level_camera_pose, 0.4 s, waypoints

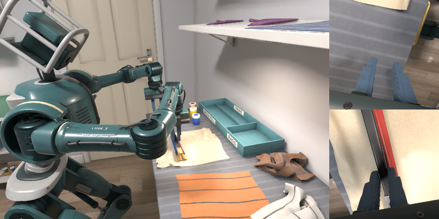R 14 448 754, 0 100 1, 99 0 13, 13. L -62 408 954, 1 100 0, -99 1 -14, 24. Base. Camera 498, -3 39 92, 100 7 0
R504612439500600501599500513013 L485602489501600500401501486024 B500500500

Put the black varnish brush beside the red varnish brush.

R504614439500600501599500514011
